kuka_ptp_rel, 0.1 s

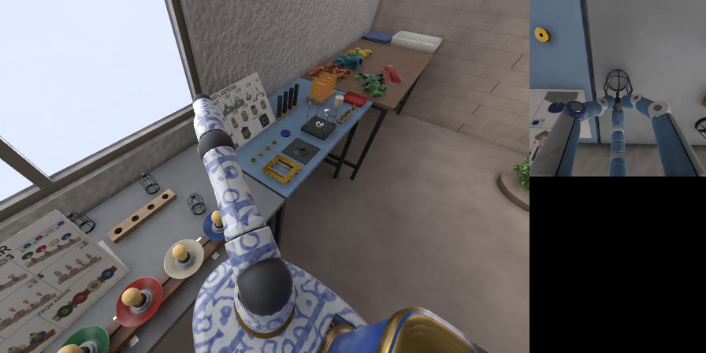R joints 28 69 -8 37 8 74 -93, 619 -334 931, 1 -1 -100, 50 87 0, 11, tips 0 -14 146, 12 7 146, -12 7 147. Torso joints 581. Base. Camera -12 90 1602, 40 -51 -76, -78 -62 0

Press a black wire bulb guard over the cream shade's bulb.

PTP_REL {A1 -0.04, A2 -0.21, A3 0.00, A4 0.33, A5 0.00, A6 -0.13, A7 -0.01}
GRIP(0.0)
SET_thumb({thumb_x 0.0, thumb_y 1.3, thumb_z -1.1})
SET_index({index_x -1.3, index_y -0.8, index_z -1.2})
SET_middle({middle_x 1.5, middle_y -0.8, middle_z -1.6})
